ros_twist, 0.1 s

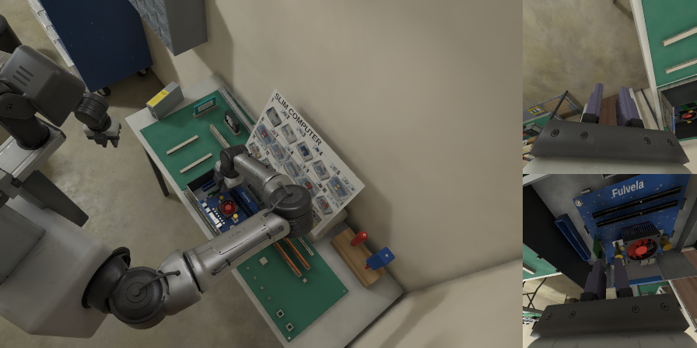R 475 -154 112, -20 12 -97, -48 -88 0, 16. L 391 231 203, 0 -1 -100, 50 -87 1, 24. Base. Camera 46 -431 1254, 42 15 -90, 47 -88 8

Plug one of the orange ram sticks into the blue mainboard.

right_twist: {linear: {x: -0.074, y: -0.225, z: 0.080}, angular: {x: 0.04, y: -0.13, z: -0.89}}
right_gripper: {position: 0.050}
left_twist: {linear: {x: 0.000, y: 0.000, z: 0.000}, angular: {x: 0.00, y: 0.00, z: 0.00}}
left_gripper: {position: 0.024}
cmd_vel: {linear: {x: 0.000, y: 0.000}, angular: {z: 0.00}}
